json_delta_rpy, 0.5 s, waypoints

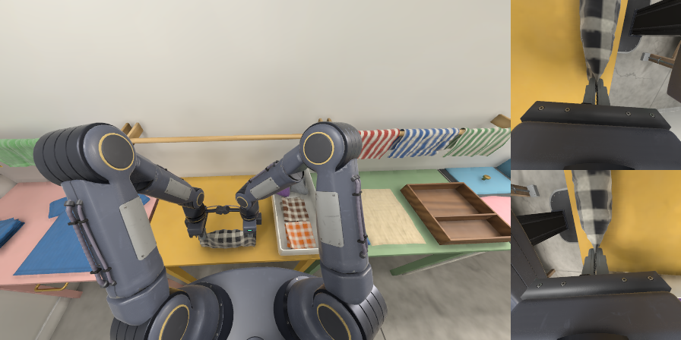R 317 4 105, -20 1 -98, 98 -1 -20, 2. L 318 194 105, -20 0 -98, -98 1 20, 3. Base. Head -3 49. Camera 51 -3 803, 66 -3 -75, -5 -100 0

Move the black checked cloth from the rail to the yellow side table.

{"right": {"position": {"x": 64.1, "y": -0.8, "z": -43.3}, "rotation": {"roll": 0.4, "pitch": 12.8, "yaw": 0.2}, "grip": 0.03}, "left": {"position": {"x": 64.8, "y": -0.1, "z": -42.1}, "rotation": {"roll": 0.0, "pitch": 12.6, "yaw": -0.1}, "grip": 0.03}, "head": {"pan": -0.1, "tilt": 0.0}}
